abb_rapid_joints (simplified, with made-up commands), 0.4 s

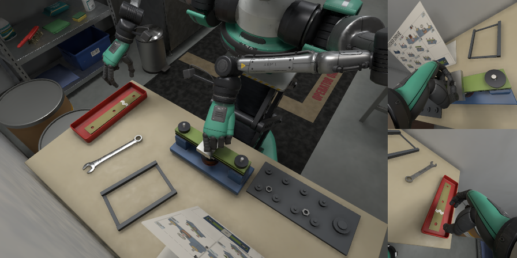R joints 115 102 -104 140 -119 70 -127, 401 -338 954, 0 1 -100, 98 -20 -1, 54, tips 15 12 125, 24 81 125, 7 81 125, -10 40 66, -22 39 60. L joints 131 32 -119 126 72 -79 114, 444 78 956, -1 1 -100, -94 -35 1, 5, tips 18 -32 107, 18 -60 108, 7 -44 69, -10 -40 61, -21 -40 55. Torso joints 226. Base. Camera 772 282 1542, -46 -38 -80, -60 80 -3
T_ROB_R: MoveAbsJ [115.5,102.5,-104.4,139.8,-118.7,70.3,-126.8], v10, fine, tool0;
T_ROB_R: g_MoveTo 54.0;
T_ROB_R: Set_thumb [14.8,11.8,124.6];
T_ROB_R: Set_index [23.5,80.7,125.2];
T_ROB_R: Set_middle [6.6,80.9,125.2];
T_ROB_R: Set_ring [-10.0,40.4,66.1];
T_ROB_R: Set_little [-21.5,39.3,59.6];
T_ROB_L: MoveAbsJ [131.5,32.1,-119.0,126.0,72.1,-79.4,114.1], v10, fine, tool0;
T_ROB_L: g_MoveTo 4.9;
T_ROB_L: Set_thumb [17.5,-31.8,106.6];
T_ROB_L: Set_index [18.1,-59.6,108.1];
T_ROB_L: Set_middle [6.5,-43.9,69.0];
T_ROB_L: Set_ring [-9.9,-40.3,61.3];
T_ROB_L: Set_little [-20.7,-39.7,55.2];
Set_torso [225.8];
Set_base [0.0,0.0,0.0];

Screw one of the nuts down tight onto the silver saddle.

T_ROB_R: MoveAbsJ [115.3,102.5,-104.6,139.7,-118.8,70.1,-126.8], v10, fine, tool0;
T_ROB_R: g_MoveTo 53.7;
T_ROB_R: Set_thumb [14.9,12.5,124.6];
T_ROB_R: Set_index [23.5,80.9,125.2];
T_ROB_R: Set_middle [6.6,81.0,125.2];
T_ROB_R: Set_ring [-10.1,40.4,65.4];
T_ROB_R: Set_little [-21.4,39.4,59.2];
T_ROB_L: MoveAbsJ [132.3,49.8,-123.5,129.0,71.1,-47.9,57.5], v200, fine, tool0;
T_ROB_L: g_MoveTo 0.0;
T_ROB_L: Set_thumb [19.4,-45.2,99.9];
T_ROB_L: Set_index [21.2,-45.4,99.6];
T_ROB_L: Set_middle [6.5,-43.9,64.2];
T_ROB_L: Set_ring [-9.8,-41.2,56.7];
T_ROB_L: Set_little [-21.0,-40.4,52.2];
Set_base [-0.1,0.0,0.0];
